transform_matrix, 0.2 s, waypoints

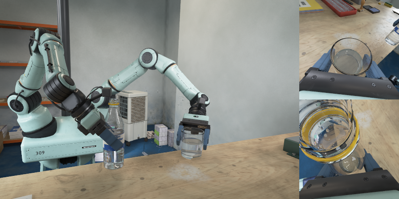R 410 131 83, 10 67 -73, 99 -12 2, 65. L 431 395 51, 63 -58 -51, -67 -74 2, 82. Camera 999 -12 313, -91 39 -16, 39 92 3
right matrix: 0.075 0.992 0.098 0.410 0.729 -0.121 0.674 0.131 0.681 0.021 -0.732 0.083; gripper: 0.065
left matrix: 0.391 -0.669 0.632 0.431 -0.331 -0.743 -0.581 0.395 0.859 0.018 -0.512 0.051; gripper: 0.082

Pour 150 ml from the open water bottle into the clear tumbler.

right matrix: 0.077 0.992 0.097 0.410 0.730 -0.122 0.672 0.130 0.679 0.019 -0.734 0.082; gripper: 0.058
left matrix: 0.392 -0.669 0.631 0.431 -0.330 -0.743 -0.582 0.395 0.859 0.020 -0.512 0.051; gripper: 0.074
